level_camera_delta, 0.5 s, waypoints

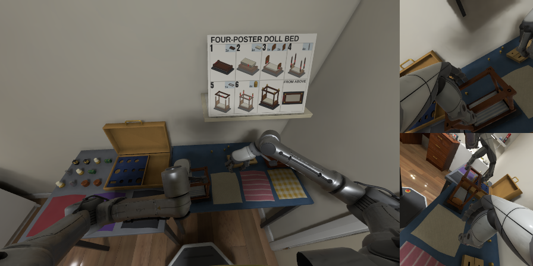R 188 629 361, 0 100 0, -100 0 -3, 32, tips 15 27 134, 26 74 136, 7 75 135, -11 43 71. L -54 587 299, 9 100 2, 14 1 -99, 82, tips 10 0 134, 25 -98 135, 7 -99 135, -11 -99 131. Base. Head -4 45. Camera 783, 0 71 71, 100 0 0

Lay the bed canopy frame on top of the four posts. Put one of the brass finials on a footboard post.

R500500500500500500499t500501501i500500500m500499500r500500499 L500505500500500500486t500488500i500507500m500502500r500502500 B500500500 E500497
